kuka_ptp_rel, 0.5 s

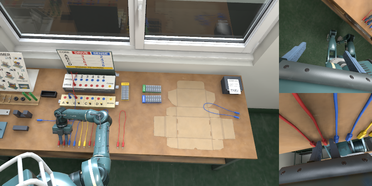R joints 79 21 -103 77 -55 83 -110, 376 -39 776, -62 25 -74, -37 -93 0, 23. L joints 18 126 25 130 -35 96 -135, 225 271 1116, 0 0 -100, 0 -100 0, 110. Torso joints 315. Base. Camera -117 -360 2196, 42 -16 -89, -34 -94 1

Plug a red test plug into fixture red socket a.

R: PTP_REL {A1 -0.07, A2 -0.17, A3 0.00, A4 -0.30, A5 -0.01, A6 0.12, A7 -0.10}
R: GRIP(0.0)
L: PTP_REL {A1 -0.07, A2 0.03, A3 0.02, A4 -0.08, A5 0.00, A6 0.02, A7 -0.04}
